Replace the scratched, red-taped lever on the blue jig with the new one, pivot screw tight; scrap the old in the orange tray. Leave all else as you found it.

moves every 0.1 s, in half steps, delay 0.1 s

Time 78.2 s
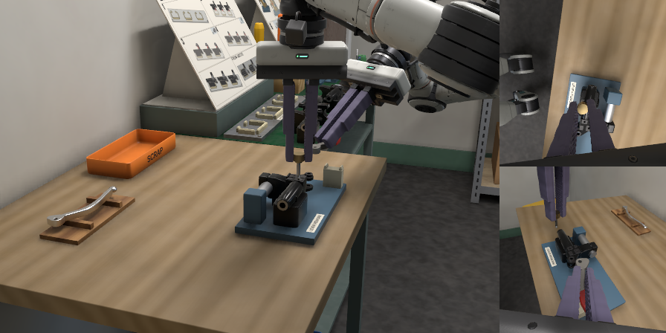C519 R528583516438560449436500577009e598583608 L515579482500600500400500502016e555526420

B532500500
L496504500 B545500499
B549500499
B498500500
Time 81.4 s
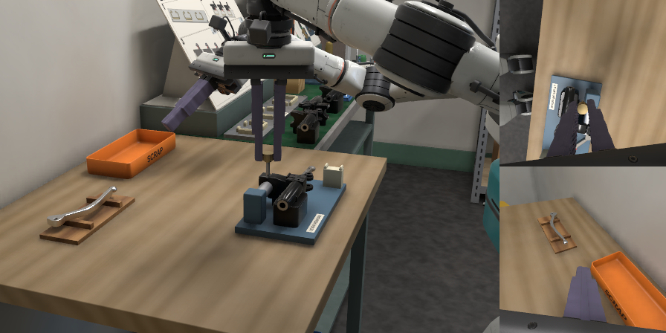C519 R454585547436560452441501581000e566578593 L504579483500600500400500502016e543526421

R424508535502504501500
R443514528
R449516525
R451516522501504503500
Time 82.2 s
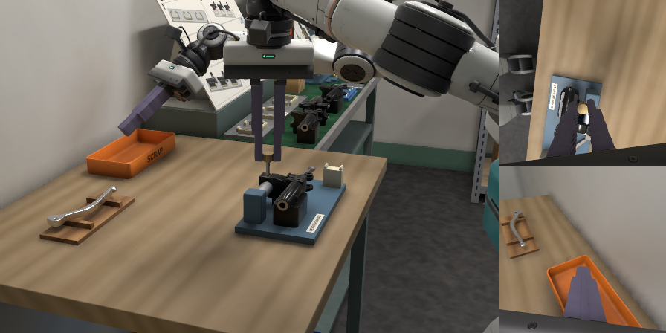C519 R433591557434559453442500582000e549556568 L504579483500600500400500502016e543526421

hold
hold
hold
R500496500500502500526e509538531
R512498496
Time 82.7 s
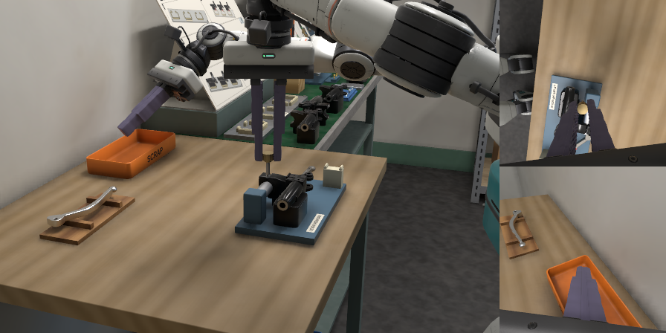C519 R432591557434559454443500582000e549554566 L504579483500600500400500502016e543526421

R522504490
R523502489500500500500
R529498483500500500500
R547498477500502500500
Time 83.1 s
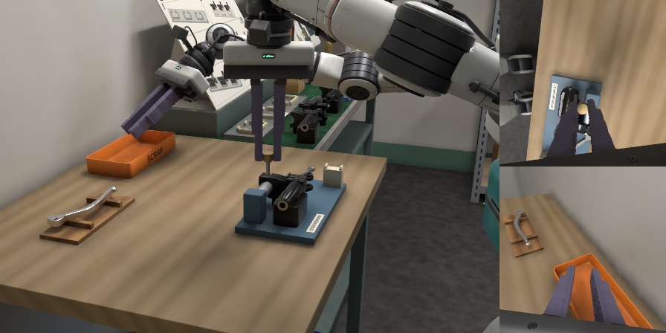C519 R437591555433560455444499583026e554567578 L504579483500600500400500502016e543526421

R559500473
R569500468498502499500
R581500460498502499500
R591498455500502500500
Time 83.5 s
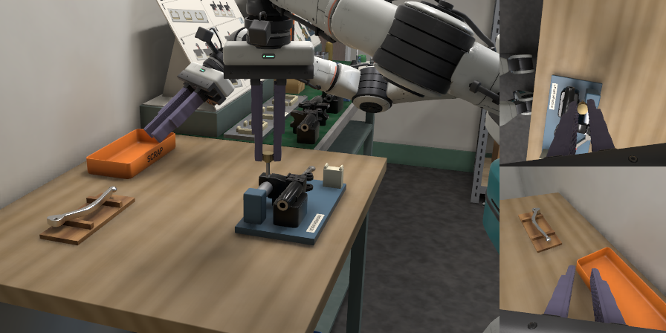C519 R450591548432560457446500584026e563578590 L504579483500600500400500502016e543526421

R594498454498504499500
R593500456498504499500
R592500458500502500500
R593498456501502498500e534516521
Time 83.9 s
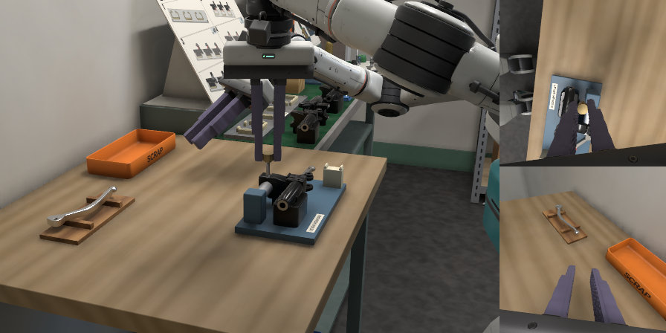C519 R471591539430559460449499586026e575583600 L504579483500600500400500502016e543526421

R593498456499504497500e529510518
R590498457498504499500e527506517
R590498457500504500500
R590500457501504498500
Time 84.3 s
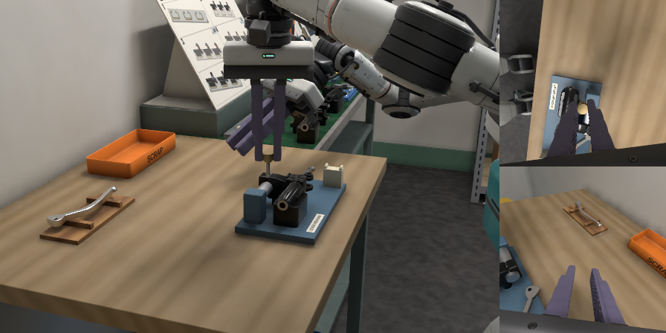C519 R492591529429559462452500588026e582585605 L504579483500600500400500502016e543526421

R583502460501504498500
R572510467
R560524471498502499500
R539524482
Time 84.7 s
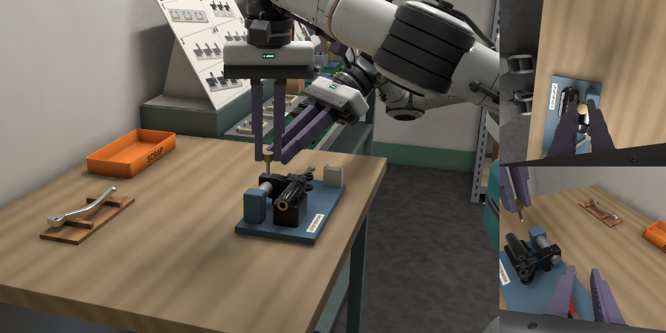C519 R509593521428560464455499589026e585587606 L504579483500600500400500502016e543526421

R517512492
hold
R498500499
hold
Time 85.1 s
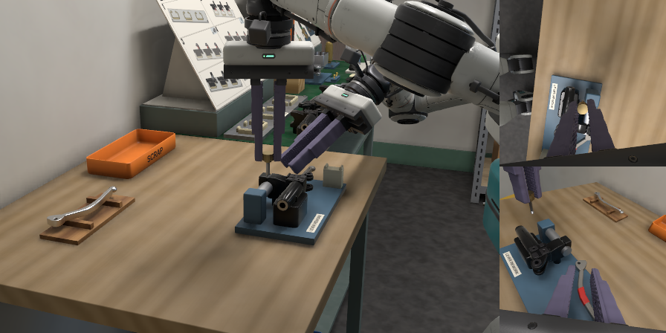C519 R513595519428560464456500590026e586589606 L504579483500600500400500502016e543526421

R493510496
R483528490
R477538488
R482536491
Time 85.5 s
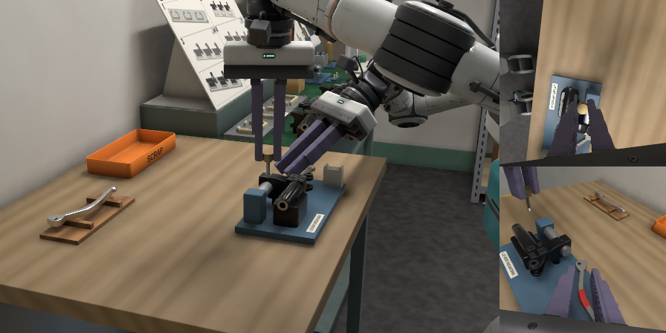C519 R511600518429560464455500589026e586591604 L504579483500600500400500502016e543526421

R491524495
R497510498
hold
R500500500
